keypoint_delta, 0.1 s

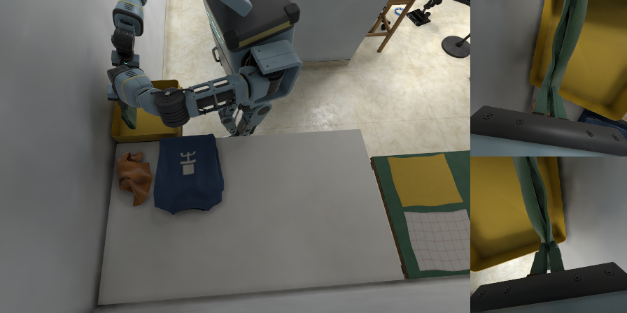R -512 902 759, -34 94 -4, -93 -35 -11, 7. L -497 902 580, -34 94 -3, 93 35 10, 7. Base. Camera 1114, 1 94 35, 100 -1 0

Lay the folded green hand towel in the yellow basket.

R488528500490498497499500499 L485528500492498498501500499 B500500500
